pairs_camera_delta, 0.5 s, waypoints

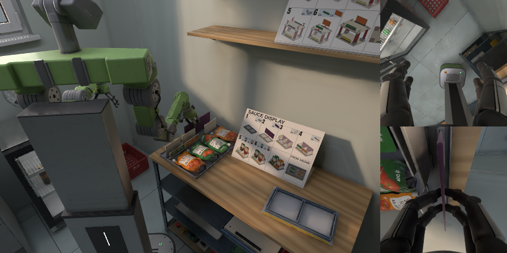R 31 -20 1572, 34 59 74, -72 -34 60, 0, tips 18 -7 146, 18 7 146, -18 7 146, -18 -6 146. L -547 -139 1511, 5 84 54, 100 -5 -1, 126, tips 18 74 147, 18 -74 147, -18 -74 147, -18 74 147. Base. Camera 931, -5 -84 -54

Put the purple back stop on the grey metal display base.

R: position x=+0 y=-143 z=-115 rotation rx=+3.8 ry=+8.8 rz=+0.2 thumb thumb_x=+0 thumb_y=+24 thumb_z=-14 index index_x=+0 index_y=-33 index_z=-23 middle middle_x=+0 middle_y=-33 middle_z=-22 ring ring_x=+0 ring_y=+33 ring_z=-22 | L: position x=+0 y=+0 z=+0 rotation rx=+0.1 ry=+0.0 rz=+0.0 | base forward=+0 left=+0 turn_left=+0.0
